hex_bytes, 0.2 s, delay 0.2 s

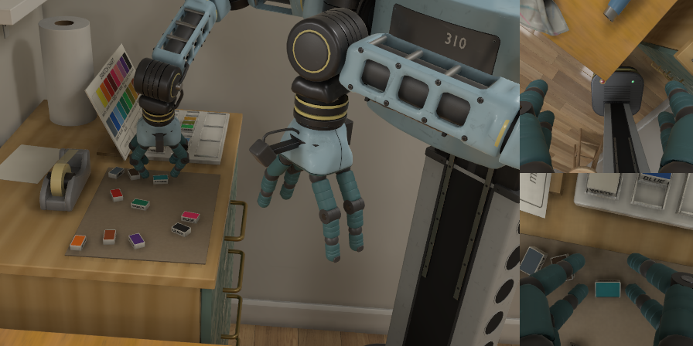R -168 615 1091, -5 95 30, 99 0 17, 41, tips 19 -29 131, 19 29 131, -19 29 131, -19 -28 131. L 84 420 630, 0 100 0, -59 0 81, 112, tips 19 66 131, 19 -66 131, -19 -66 131, -19 66 131. Base. Camera 1446, 3 49 87, 100 -6 0

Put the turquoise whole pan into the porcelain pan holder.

800800800800800800A728008278008007D98008007E1800800826800800800800800800800000800800800800800800800800800800800800800800800
